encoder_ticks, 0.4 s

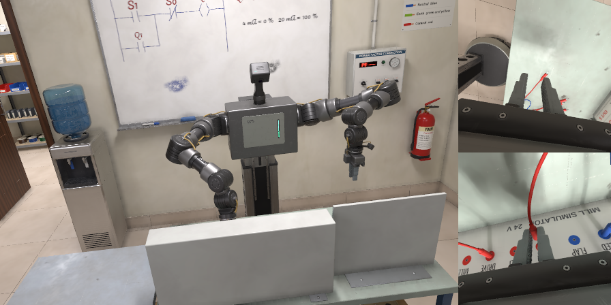R joints 97 27 -118 84 -50 -16 148, 692 -242 104, 48 -1 -87, 2 100 0, 10. L joints 125 55 -123 131 -75 12 72, 401 360 211, 0 0 -100, 100 0 0, 24. Torso joints 740. Base. Camera 1724 -261 960, -92 4 -39, 8 99 -9
3149,2350,701,3004,1475,1862,3733,10,3473,2673,646,3542,1199,2190,2871,24,740,0,0,2048

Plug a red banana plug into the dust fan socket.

3148,2344,697,2986,1488,1867,3719,0,3474,2673,646,3540,1198,2193,2868,24,738,0,0,2048
